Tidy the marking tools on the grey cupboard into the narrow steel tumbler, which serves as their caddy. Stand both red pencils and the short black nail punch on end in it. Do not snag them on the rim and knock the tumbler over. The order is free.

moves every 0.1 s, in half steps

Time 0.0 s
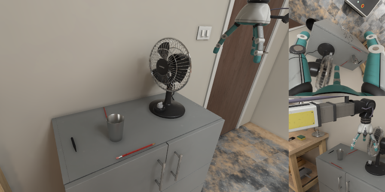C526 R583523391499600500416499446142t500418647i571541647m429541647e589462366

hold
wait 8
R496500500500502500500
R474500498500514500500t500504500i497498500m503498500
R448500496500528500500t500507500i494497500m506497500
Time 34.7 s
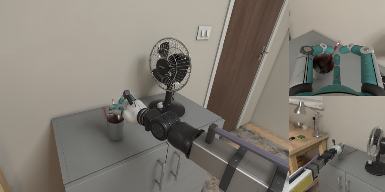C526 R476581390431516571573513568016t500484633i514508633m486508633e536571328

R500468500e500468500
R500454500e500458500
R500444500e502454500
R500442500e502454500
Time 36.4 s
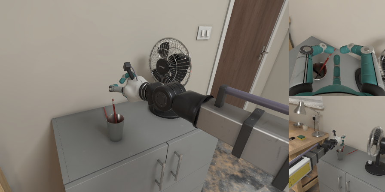C526 R477560391432520571573513567018t500483633i515508633m485509633e536548330

R524574536472506474500
R526584540466508472500
R528586542464508470500
R526584542462506470500
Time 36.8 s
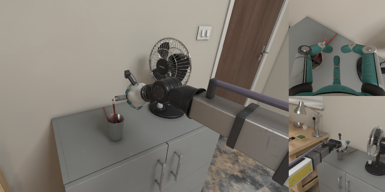C526 R483579400443550565579512560025t500480633i518510633m482510633e535548341

R524580544462506470500
R520574544462508470500
R516568542462508470500
R512562542460508472500
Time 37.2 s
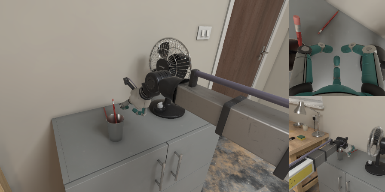C526 R488595408460577550584509553025t500480633i518510633m482510633e528548358

R506554540460508474500
R498546540460510474500
R490540538460510472500
R476532534460510472500
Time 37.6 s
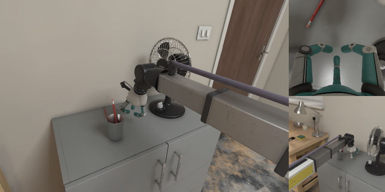C526 R488604415476592530588507546025t500480633i518510633m482510633e516548379

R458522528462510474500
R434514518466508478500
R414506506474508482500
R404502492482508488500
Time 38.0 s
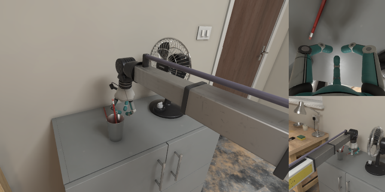C526 R476609419496600504592502539025t500480633i518510633m482510633e494548397

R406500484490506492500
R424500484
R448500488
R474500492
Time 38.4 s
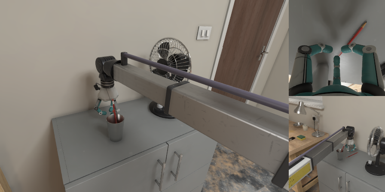C526 R460609416500600500593500536025t500480633i518510633m482510633e477548397

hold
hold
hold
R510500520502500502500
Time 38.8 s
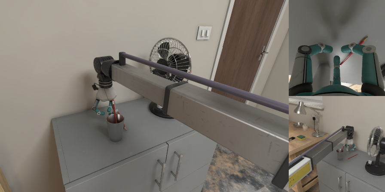C526 R459609415500600500593500536025t500480633i518510633m482510633e476548397

R520500542506500504500
R530498562510500508500
R534498568512498508500
R530498560510498506500
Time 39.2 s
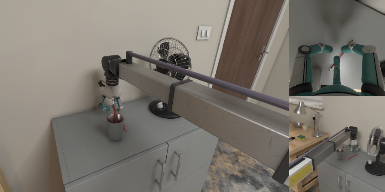C526 R464609427495600506593502537025t500480633i518510633m482510633e483547404

R522500546508500504500
R510500524506500504500
hold
hold
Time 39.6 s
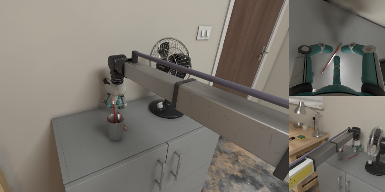C526 R466609433493599510593503537025t500480633i518510633m482510633e487548407

hold
R510500494500500498500
R520500490
R524498488
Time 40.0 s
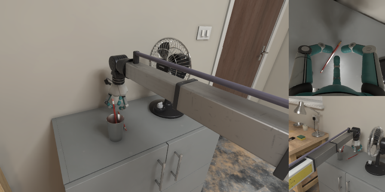C526 R469609432494599510593502537025t500480633i518510633m482510633e488548406

R522498490
R512500494
hold
hold
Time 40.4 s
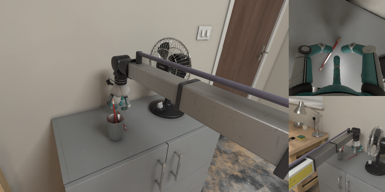C526 R471609431493599510593502537025t500480633i518510633m482510633e491547405

hold
hold
R500512498e500512498
R500528498e500528498
R500544500e500540500
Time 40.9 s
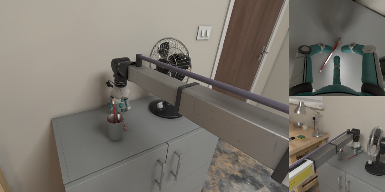C526 R471612431494599510593502537025t500480633i518510633m482510633e491550405

R500546500e500546500
R502540500e500542500
R500526500e500526500
hold
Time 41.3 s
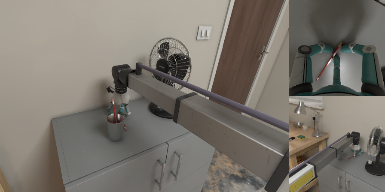C526 R471619430494599510593502537024t500480632i518510633m483510631e491558405

R498502502
hold
Rt500499500m498501503
hold
Rt500504500i497498500m501500502
Rt500505500i495498500m502499502
hold
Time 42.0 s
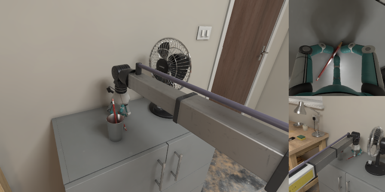C526 R471619430494599510593502537020t500483632i516509633m484509631e491558405

Rt500504500i495498500m502499502
Rt500504500i496497500m502499502
Ri496497500m502499502
Rt500504501i496497500m502499502
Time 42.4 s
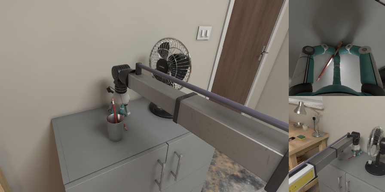C526 R471619430494599510593502537011t500487632i511507633m487507631e491558405

Rt500499501i500499500m502499502
Rm503498501
Rt500498500i501500499m503498501
Rm503498501
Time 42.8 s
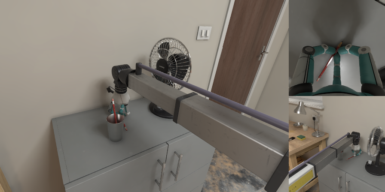C526 R471619430494599510593502537008t500487632i511506633m490506631e491558405

Rm503498501
Rm503498501
Rm503498501
Rm503497501
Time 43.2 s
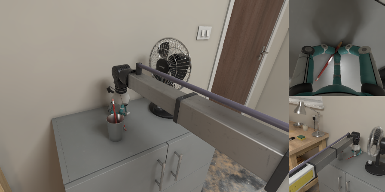C526 R471619430494599510593502537007t500486632i511506632m493505631e491558405

hold
Rt500501500i499500500m499499500
Rt500503499i496498498m501498498
Rt500504498i496497497m502497497
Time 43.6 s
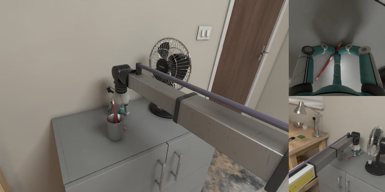C526 R471619430494599510593502537005t500486632i510506632m495505631e491558405

Ri496498497
Ri497498498
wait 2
R500496500
R500482500e500482500
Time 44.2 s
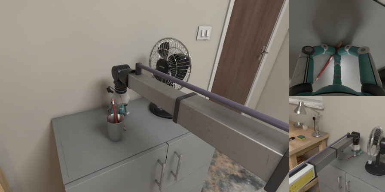C526 R471619431494599510593502537004t500487632i508506631m495505631e491558405

R500464500e500466500
R500450500e500456498
R500444500e500454498
R500444500e500454498
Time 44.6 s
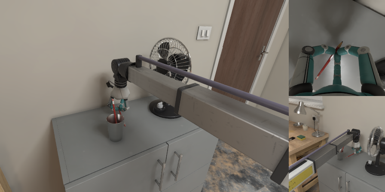C526 R471611431493599510593502537004t500487632i508505631m495505631e491549405

R500448500e500454500
R500460500e498460502
hold
hold
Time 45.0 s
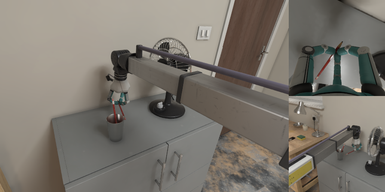C526 R471603431494599510593502537004t500487632i508505631m495505631e491542405

hold
hold
R502498500502498500500
R502496498508498506500
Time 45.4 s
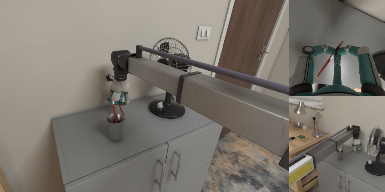C526 R471603431494599511593502538004t500487632i508505631m495505631e491542404

R502492496516496512500
R506486490526494518500
R508478486534492522500
R512468480538492526500
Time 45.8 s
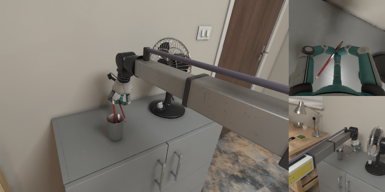C526 R472600429481595526591506542004t500487632i508505631m495505631e499542393

R514460476540490528500
R516450472542490528500
R516442466542490526500
R516434462542490524500
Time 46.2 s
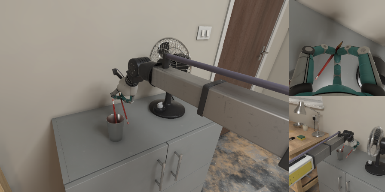C526 R474591425463580547586510549004t500487632i508505631m495505631e514542374

R516428458542490524500
R514422452544490524500
R512418446544490524500
R508414440544490524500
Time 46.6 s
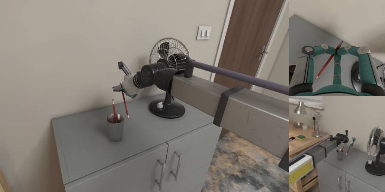C526 R477573415446551567580508559004t500487632i508505631m495505631e527542355

R502412432544488522500
R494414424544488518500
R486420418540486516500
R474434418534486512500
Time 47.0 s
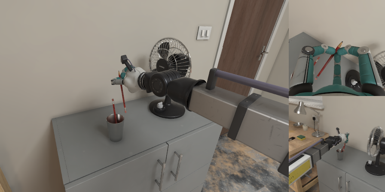C526 R477557402436525573575500566004t500487632i508505631m495505631e534542336

R466448422528486508500
R464468436518488504500
R472482454510492502500
R482492476506494500500
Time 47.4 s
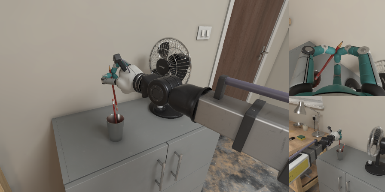C526 R470547386428509569569492572004t500487632i508505631m495505631e533542326

R492498492502498500500
hold
hold
R500500498
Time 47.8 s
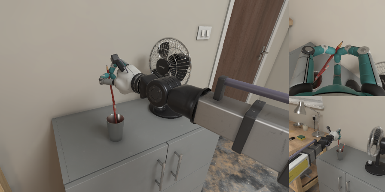C526 R469547385428508569568491573004t500487632i508505631m495505631e532542325

hold
R500504500
R500514500e500514500
R500528500e500528500
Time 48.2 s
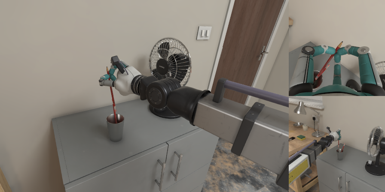C526 R469549385428508569568491573004t500487632i508505631m495505631e532543325

R500540500e500538500
R500552500e500544502
R500560500e500546502
R500556500e500546502
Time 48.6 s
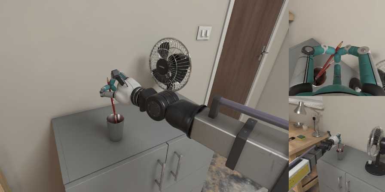C526 R469558385428510569568491573004t500487632i508505631m495505631e532552325

R500550500e500546502
R500550500e500546500
R500550500e500546502
R500552500e500546502
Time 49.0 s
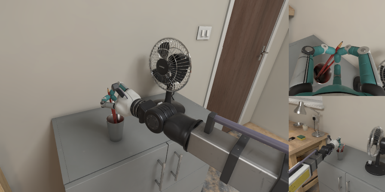C526 R469569385428510569568491573004t500487632i508505631m495505631e532562325

R500550500e500546502
R500550500e500546502
R500546500e500546500
R500534500e502542500
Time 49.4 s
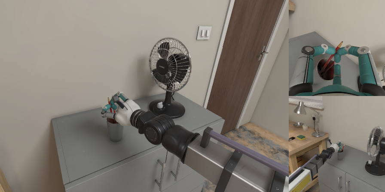C526 R469579385428509569568491573004t500487632i508505631m495505631e532572325

R500518500e502524500
hold
hold
hold
hold
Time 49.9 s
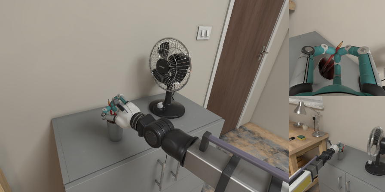C526 R469580385428508569568491573004t500487632i508505631m495505631e532575325

Rm502497498
Rt500501499i500500499m499499499
Rt500498500i504501500m494502501
Rt500497500i506502501m492503501
Rt500497501i506502502m492503502
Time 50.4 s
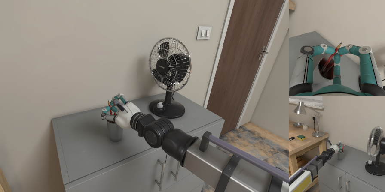C526 R469580385428508569568491573011t500485632i512507632m489507632e532575325

Ri503502501
hold
hold
hold
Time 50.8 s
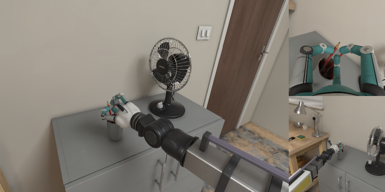C526 R469580385428508569568491573016t500483633i514508632m486508633e532575325

R500494500
R500482500e500484500
R500466500e500468500
R500452500e502458500
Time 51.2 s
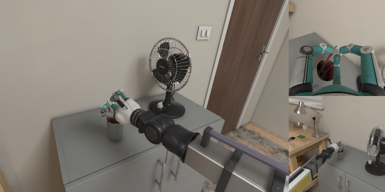C526 R469575385428508569568491573016t500483633i514508632m486508633e532572325

R500442500e502454500
R500442500e502454500
R500446500e502454500
R500448500e502454500
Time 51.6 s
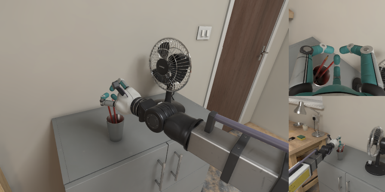C526 R469564385428506569568491573016t500483633i514508632m486508633e532561325

R500450500e502454500
R500460500e500454500
R500476500e500470500
hold
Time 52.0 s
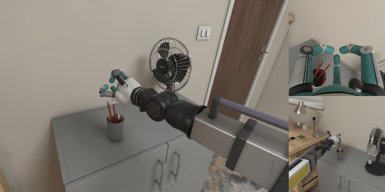C526 R469557385428508569568491573016t500483633i514508632m486508633e532552325

hold
hold
hold
R504500498
R520500484t500497500i503502500m497502500
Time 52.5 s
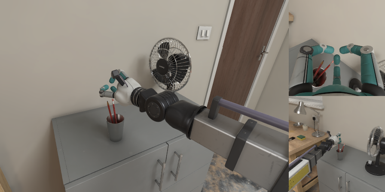C526 R470558385428508569568491573016t500483633i514508632m486508633e533553325

R538498464t500493500i506504500m494503500
R556498446t500490500i509505500m491505500
R564500438t500489501i510505500m490506500
R558500444t500492500m493504500
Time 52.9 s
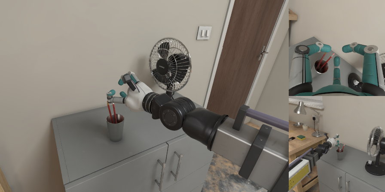C526 R480557375428508569568491573035t500474633i522513632m478513633e543553315

R542500458t500496500
R522500480i502501500
R506500494
hold
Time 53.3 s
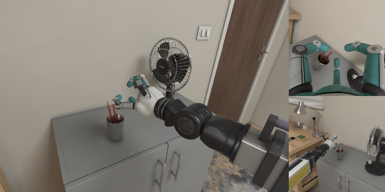C526 R486557369428508569568491573043t500470633i526515632m474515633e549553310

hold
hold
hold
hold
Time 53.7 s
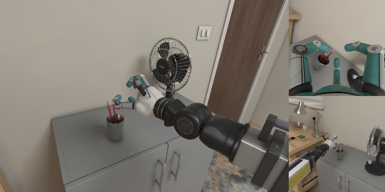C526 R486557370428508569568491573044t500470633i526515633m474515633e549553310

hold
hold
hold
hold
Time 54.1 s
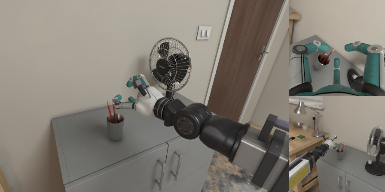C526 R486557370428508569568491573044t500470633i526515633m474515633e549553310

done
